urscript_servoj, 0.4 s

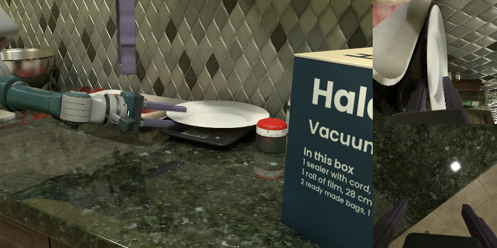R joints 87 35 -65 91 -92 113 -125, 367 -164 1130, 0 0 -100, 0 -100 0, 80. L joints 14 6 -35 78 114 48 -5, 501 152 956, 95 25 -19, 19 5 98, 22. Torso joints 649. Camera 330 -746 1214, 20 94 -29, 98 -20 1
servoj([1.5265, 0.6061, -1.1354, 1.5865, -1.6037, 1.9808, -2.1766]) # right
rq_move(0) # right
servoj([0.2409, 0.0987, -0.6165, 1.3540, 1.9858, 0.8349, -0.0800]) # left
rq_move(184) # left
set_torso([0.649])

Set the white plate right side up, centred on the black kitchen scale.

servoj([0.2163, 0.1020, -0.6205, 1.3854, 1.9813, 0.8468, -0.0879]) # left
